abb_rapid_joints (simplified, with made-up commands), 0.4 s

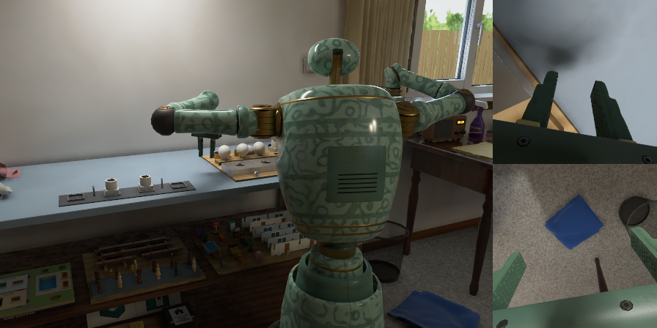R joints 126 73 -90 113 -126 134 -107, 455 -368 176, 0 0 -100, 99 17 0, 110. L joints 102 91 -80 127 128 -114 50, 400 414 79, 5 3 -100, 41 91 5, 36. Torso joints 185. Base. Camera -1247 481 522, 95 -13 -28, -13 -99 1
T_ROB_R: MoveAbsJ [126.2,72.9,-90.1,113.0,-126.1,133.6,-107.4], v10, fine, tool0;
T_ROB_R: g_MoveTo 110.0;
T_ROB_L: MoveAbsJ [101.7,91.3,-80.4,127.5,127.8,-113.8,49.6], v10, fine, tool0;
T_ROB_L: g_MoveTo 36.2;
Set_torso [184.8];
Set_base [0.0,0.0,0.0];

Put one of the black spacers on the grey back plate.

T_ROB_R: MoveAbsJ [125.9,72.9,-90.1,113.0,-126.0,133.3,-107.3], v10, fine, tool0;
T_ROB_L: MoveAbsJ [106.2,69.2,-85.1,125.4,125.7,-114.2,93.9], v300, fine, tool0;
Set_torso [185.8];
Set_base [0.0,-0.1,0.0];
